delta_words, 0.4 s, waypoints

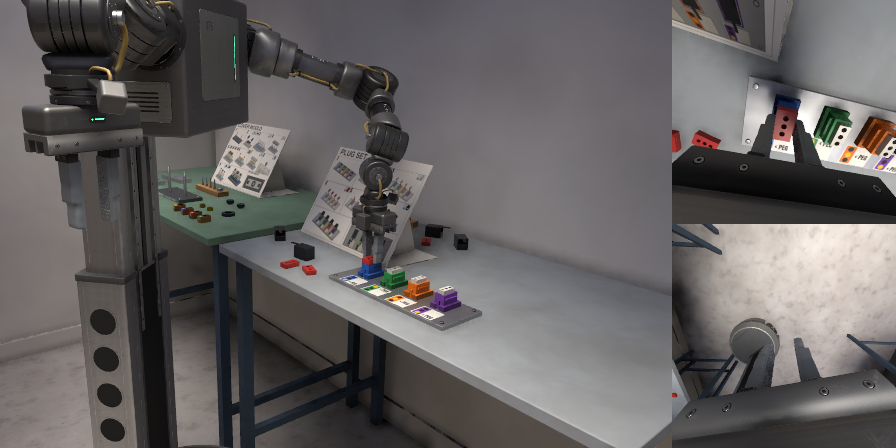R -268 161 622, 0 100 1, -58 0 -81, 28. L 99 443 1346, 0 100 1, 63 1 -77, 25. Base. Camera 503, 1 26 97, 100 -2 0

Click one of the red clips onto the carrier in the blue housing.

R down 1 near 1 tipaway 0 L down 10 close 25 B500500500
